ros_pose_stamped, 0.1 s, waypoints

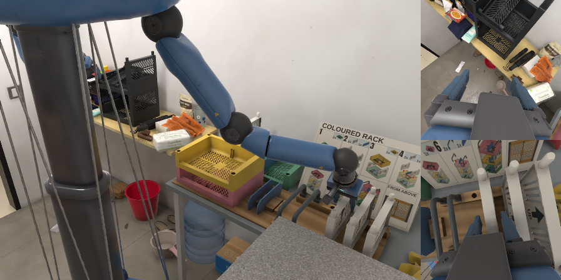R 130 -793 946, 42 -21 -88, -45 -89 0, 44. L 592 361 1171, 64 9 -77, 14 -99 0, 94. Base. Camera -852 -556 1624, 87 19 -45, 21 -98 0
right_pose: {position: {x: 0.1298, y: -0.7925, z: 0.9457}, orientation: {x: 0.944, y: -0.226, z: 0.234, w: 0.054}}
right_gripper: {position: 0.0444}
left_pose: {position: {x: 0.5922, y: 0.3610, z: 1.1715}, orientation: {x: -0.937, y: -0.066, z: -0.342, w: 0.022}}
left_gripper: {position: 0.0940}
base: {forward: 0.0000, left: 0.0000, turn_left: 0.000}

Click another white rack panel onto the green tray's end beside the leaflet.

right_pose: {position: {x: 0.1307, y: -0.7932, z: 0.9324}, orientation: {x: 0.944, y: -0.226, z: 0.234, w: 0.056}}
left_pose: {position: {x: 0.5920, y: 0.3616, z: 1.1709}, orientation: {x: -0.938, y: -0.065, z: -0.339, w: 0.023}}
base: {forward: 0.0001, left: 0.0001, turn_left: 0.000}
